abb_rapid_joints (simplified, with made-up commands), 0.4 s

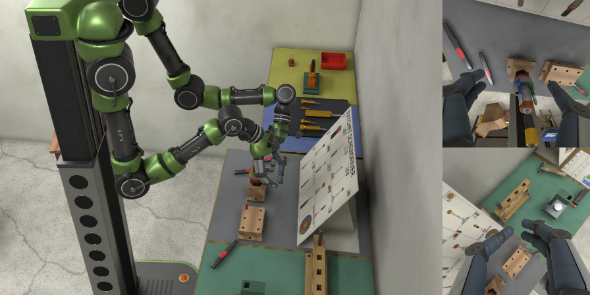R joints -14 -5 129 -7 -73 140, 522 -197 1173, 37 -44 -82, -77 -64 0, 11, tips 0 -12 146, 12 17 146, -12 14 146. L joints -3 17 80 45 -101 103, 526 110 1010, -18 -5 -98, -3 -100 6, 105, tips 0 63 146, 12 -59 147, -12 -59 147. Torso joints 832. Base. Camera 424 -1361 2223, -4 78 -62, 100 4 -2
T_ROB_R: MoveAbsJ [-14.3,-4.7,128.6,-7.2,-73.1,140.0], v10, fine, tool0;
T_ROB_R: g_MoveTo 10.9;
T_ROB_R: Set_thumb [0.0,-12.5,145.7];
T_ROB_R: Set_index [11.5,16.9,146.4];
T_ROB_R: Set_middle [-11.5,14.2,146.2];
T_ROB_L: MoveAbsJ [-3.5,16.5,80.1,44.5,-101.2,102.8], v10, fine, tool0;
T_ROB_L: g_MoveTo 104.6;
T_ROB_L: Set_thumb [0.0,62.8,146.1];
T_ROB_L: Set_index [11.5,-59.0,146.6];
T_ROB_L: Set_middle [-11.5,-58.9,146.6];
Set_torso [831.6];
Set_base [0.0,0.0,0.0];

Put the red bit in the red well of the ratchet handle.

T_ROB_R: Set_thumb [0.0,-12.0,145.6];
T_ROB_R: Set_index [11.5,16.8,146.4];
T_ROB_L: MoveAbsJ [-9.6,20.1,73.9,48.7,-104.9,92.1], v150, fine, tool0;
T_ROB_L: g_MoveTo 70.7;
T_ROB_L: Set_thumb [0.0,44.6,145.6];
T_ROB_L: Set_index [11.5,-40.0,146.7];
T_ROB_L: Set_middle [-11.5,-40.1,146.7];
Set_base [0.1,-0.1,0.0];
